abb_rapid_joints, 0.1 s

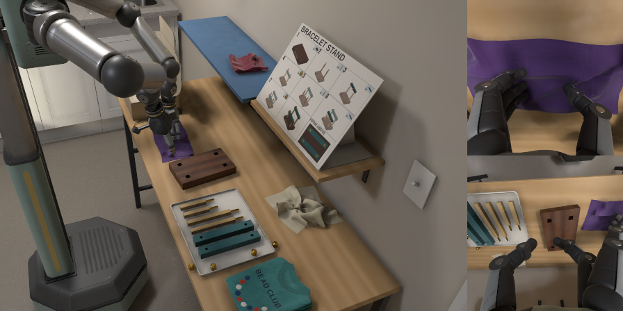R joints 86 71 -121 133 -54 -36 50, 375 -307 206, 26 0 -97, -3 100 -1, 26, tips 0 -23 145, 23 101 131, 0 21 147, -23 100 132. L joints 62 5 -110 67 -58 -17 56, 460 8 23, 1 0 -100, 10 100 0, 60, tips 0 40 145, 23 -38 147, 0 -38 147, -23 -38 146. Torso joints 938. Base. Camera 81 -1495 1113, 33 72 -61, 92 -39 3
T_ROB_R: MoveAbsJ [86.5,71.0,-121.1,132.6,-53.9,-35.6,49.8], vmax, fine, tool0;
T_ROB_R: g_MoveTo 26.0;
T_ROB_R: Set_thumb [0.0,-22.7,145.0];
T_ROB_R: Set_index [23.0,100.5,131.0];
T_ROB_R: Set_middle [0.0,20.9,146.6];
T_ROB_R: Set_ring [-23.0,99.8,131.6];
T_ROB_L: MoveAbsJ [62.3,5.4,-110.3,67.2,-57.9,-17.4,56.2], vmax, fine, tool0;
T_ROB_L: g_MoveTo 60.2;
T_ROB_L: Set_thumb [0.0,40.1,145.2];
T_ROB_L: Set_index [23.0,-37.8,146.6];
T_ROB_L: Set_middle [0.0,-37.8,146.7];
T_ROB_L: Set_ring [-23.0,-38.0,146.4];
Set_torso [937.9];
Set_base [0.0,0.0,0.0];

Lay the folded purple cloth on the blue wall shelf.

T_ROB_R: g_MoveTo 26.2;
T_ROB_R: Set_thumb [0.0,-22.6,145.4];
T_ROB_R: Set_index [23.0,102.9,128.5];
T_ROB_R: Set_middle [0.0,20.6,146.5];
T_ROB_R: Set_ring [-23.0,103.4,128.1];
T_ROB_L: MoveAbsJ [62.2,5.3,-110.4,66.9,-57.7,-17.4,56.0], vmax, fine, tool0;
T_ROB_L: g_MoveTo 60.1;
T_ROB_L: Set_thumb [0.0,40.5,145.1];
T_ROB_L: Set_index [23.0,-38.4,146.6];
T_ROB_L: Set_middle [0.0,-38.4,146.8];
T_ROB_L: Set_ring [-23.0,-38.3,146.5];
Set_base [0.0,0.1,0.0];
